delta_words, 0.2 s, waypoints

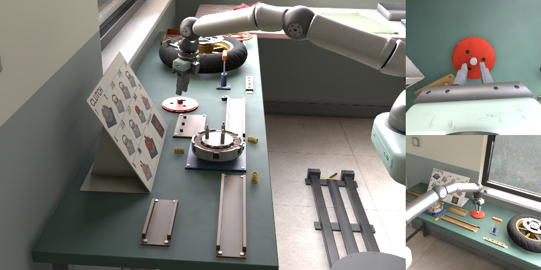R -64 635 1641, -15 99 8, 45 0 90, 29. Base. Camera 700, 1 44 90, 100 -2 0

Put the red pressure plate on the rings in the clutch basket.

R left 2 down 3 tipaway 0 B500500500
